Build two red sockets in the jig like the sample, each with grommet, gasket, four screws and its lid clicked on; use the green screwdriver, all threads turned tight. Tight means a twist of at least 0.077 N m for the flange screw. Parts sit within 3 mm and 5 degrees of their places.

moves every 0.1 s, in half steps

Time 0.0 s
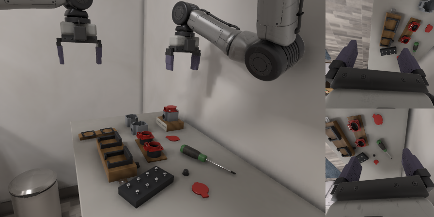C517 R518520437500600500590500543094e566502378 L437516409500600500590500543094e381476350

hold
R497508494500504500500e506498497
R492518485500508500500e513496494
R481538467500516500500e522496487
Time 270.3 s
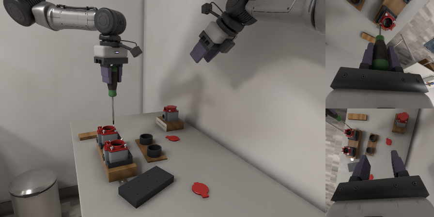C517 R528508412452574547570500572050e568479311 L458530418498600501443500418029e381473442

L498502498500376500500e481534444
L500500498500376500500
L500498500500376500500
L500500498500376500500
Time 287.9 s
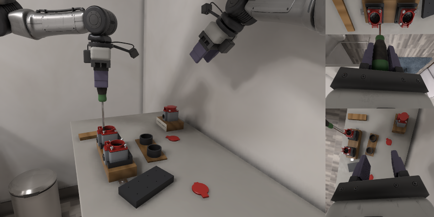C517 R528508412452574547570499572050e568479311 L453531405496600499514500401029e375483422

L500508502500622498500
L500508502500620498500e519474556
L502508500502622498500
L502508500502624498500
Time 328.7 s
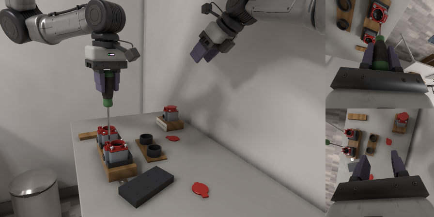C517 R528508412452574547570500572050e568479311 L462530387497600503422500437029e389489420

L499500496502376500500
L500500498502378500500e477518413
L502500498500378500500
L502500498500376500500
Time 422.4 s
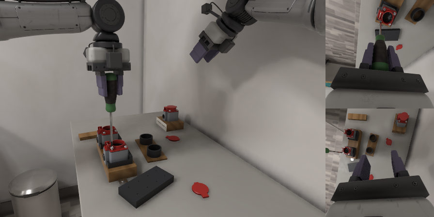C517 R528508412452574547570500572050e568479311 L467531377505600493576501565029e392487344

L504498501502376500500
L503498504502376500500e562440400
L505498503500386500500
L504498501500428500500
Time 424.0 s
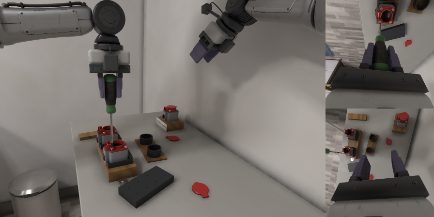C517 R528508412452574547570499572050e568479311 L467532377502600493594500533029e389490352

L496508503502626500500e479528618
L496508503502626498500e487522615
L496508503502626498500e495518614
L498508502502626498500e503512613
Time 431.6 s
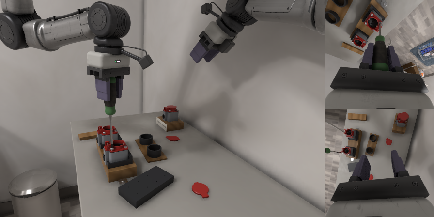C517 R528508412453574547570499572050e568479311 L466534378496600504437500423029e394493412

L502502502502624500500e553474593
L504502501502624500500
L504502501502624500500
L504502501502624500500
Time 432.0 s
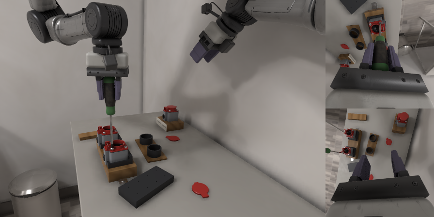C517 R528508412452574547570499572050e568479311 L466534378500600506400500501029e405487430

L504502499502624500500
L504502499502624500500
L504502499502624500500
L504502497500624500500
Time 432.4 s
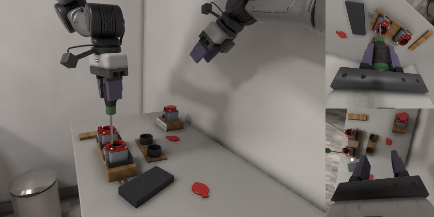C517 R528508412452574547570499572050e568479311 L467534378505600504430500572029e420477445

L502502498500624498500
L502500498502616498500
L502494498502570500500e553464516
L502488498500514500500e492504499
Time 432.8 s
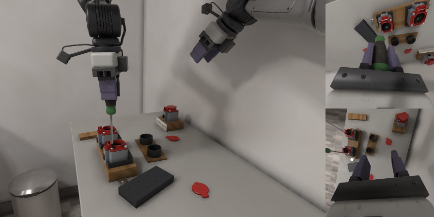C517 R528508412453574547570499572050e568479311 L467533378506600500498500600029e437466452

L502486498500450498500e410558469
L500490498500402498500e381580447
L496496501500378500500e393572435
L500498502500374500500
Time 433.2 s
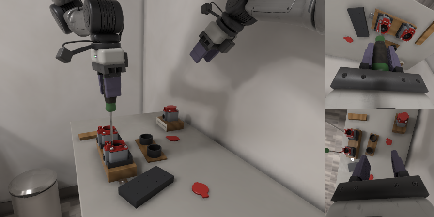C517 R528508412452574547570500572050e568479311 L467531378505600504435500576029e417478443

L498500502500378500500
L496500501500380500500e444540436
L498500500502380500500
L500500500502378500500
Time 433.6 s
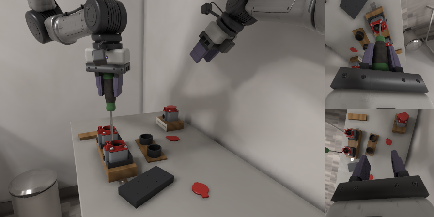C517 R528508412452574547570500572050e568479311 L466531379501600506401500510029e404487430

L498500498500376500500
L498500498500376500500
L498500498500376500500
L497500496500378500500
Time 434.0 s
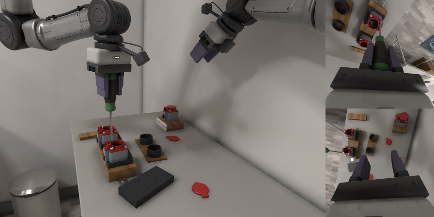C517 R528508412452574547570500572050e568479311 L466531378495600504439500421029e394493411

L499500496502378500500
L500500498502378500500
L501500496500382500500
L501500496500388500500
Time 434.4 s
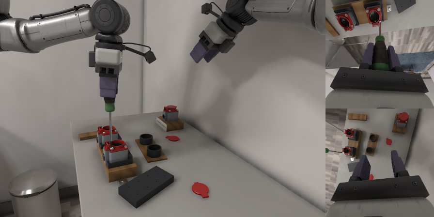C517 R528508412452574547570500572050e568479311 L465531378493600498521500402029e388496390

L502500498502388500500
L502498498502384500500
L504498497500378500500
L504500497500378500500
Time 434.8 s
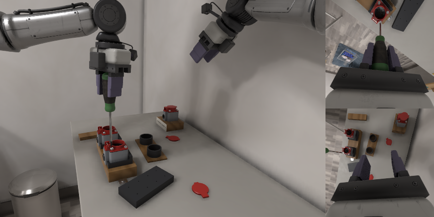C517 R528508412452574547570500572050e568479311 L466531377496600494582500442029e387494367

L504500499502378500500
L504498499502376500500
L504498499502376500500
L504498501502376500500e543454394
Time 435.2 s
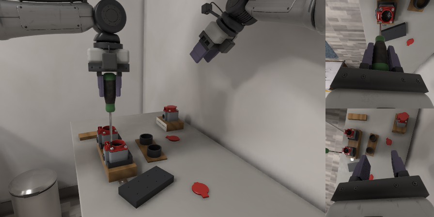C517 R528508412452574547570500572050e568479311 L466532377502600494592501538029e393487343

L504500501502378500500
L505498503502380498500e548454418
L504498501500384498500
L503498504500384500500e541462449
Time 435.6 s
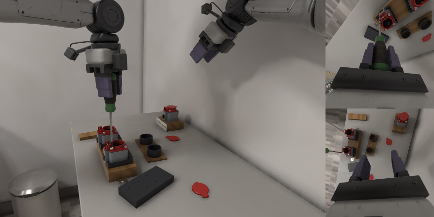C517 R528508412452574547570500572050e568479311 L466532378506600497530501595029e403477325

L504498501500404500500e522476472
L501500504502448500500
hold
hold
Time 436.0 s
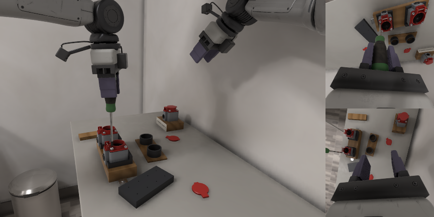C517 R528508412452574547570500572050e568479311 L467532378507600500497500600029e407473321

L502508498500506500500
L502516498500516500500
L502512498500556500500e462534544
L502504498500598500500e439554578
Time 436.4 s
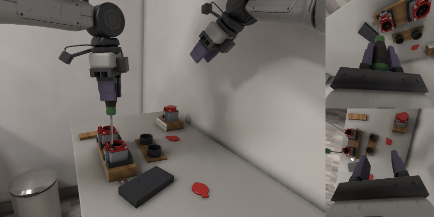C517 R528508412452574547570500572050e568479311 L467534377506600499524500597029e403476324

L500502500500620500500
L498500498500624498500e441554606
L498500498500624498500
L498502498500626500500e459542615
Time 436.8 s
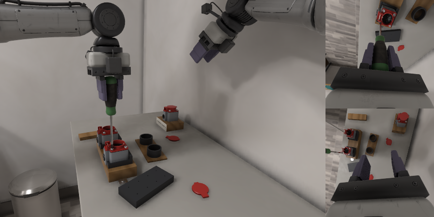C517 R528508412452574547570499572050e568479311 L467534377502600494590500543029e391488345

L498502500500626500500
L498500500500624500500
L496502501500624498500e487524615
L498502500500624500500
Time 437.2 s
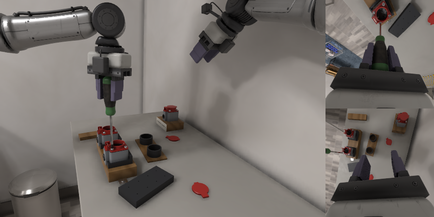C517 R528508412452574547570499572050e568479311 L466534377497600495590500456029e386494369

L498502502500624500500
L498502502500626500500
L498502502500624500500e515500611
L499502504500624500500
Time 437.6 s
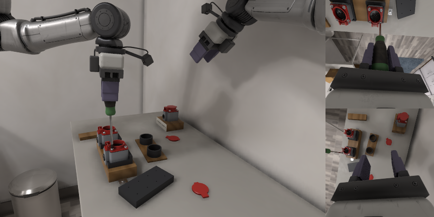C517 R528508412453574547570499572050e568479311 L466534377494600499521501402029e388496391

L501502504500624500500
L501502504500624500500
L502502502500624500500
L502502502500624500500
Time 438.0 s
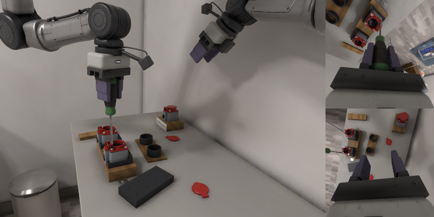C517 R528508412453574547570499572050e568479311 L466534378495600504436500423029e394493411

L502502502500624500500
L502502502500624500500e556470591
L504502499500624500500
L504502499500624500500
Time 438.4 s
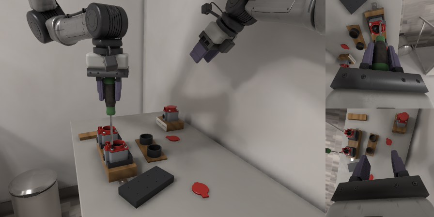C517 R528508412452574547570499572050e568479311 L466534378500600506400500502029e405487430

L504502497502624500500
L504502497500624500500
L504502497500624500500
L504502497500624500500
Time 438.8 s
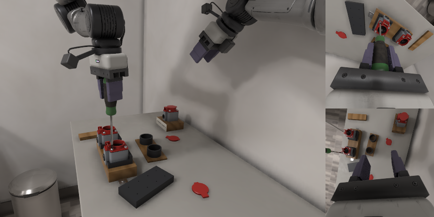C517 R528508412453574547570499572050e568479311 L467534378505600503439500579029e420477444

L501502496500624500500
L501500496500616500500
L500494498500570500500e553462518
L502488498500514500500e492504499
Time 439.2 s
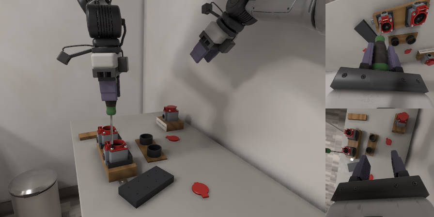C517 R528508412453574547570499572050e568479311 L467534378506600500498500600029e437466452

L502484498500450498500e408558469
L500488500500402500500e381580447
L494496501500378500500e393572435
L498500502502374500500
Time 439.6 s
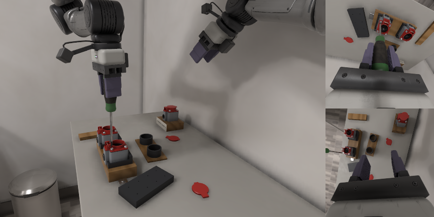C517 R528508412452574547570500572050e568479311 L467531378505600503435500576029e417479443

L498500502502376500500
L498500500500380500500e444538436
L498500500500380500500
L500500500502378500500
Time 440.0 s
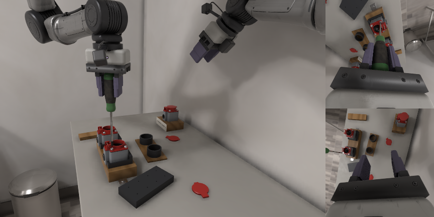C517 R528508412452574547570499572050e568479311 L466532379500600506400500499029e404487429

L496500499502376500500
L498500498500376500500
L498500498500376500500
L500500498502376500500
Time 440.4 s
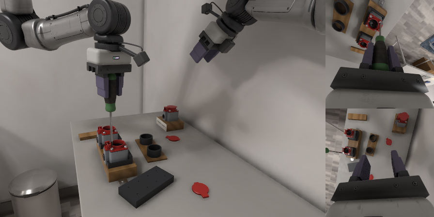C517 R528508412452574547570500572050e568479311 L466532378495600504439500421029e394493410

L499500496502378500500
L499500496500378500500
L502500498500382500500
L502500498502390500500
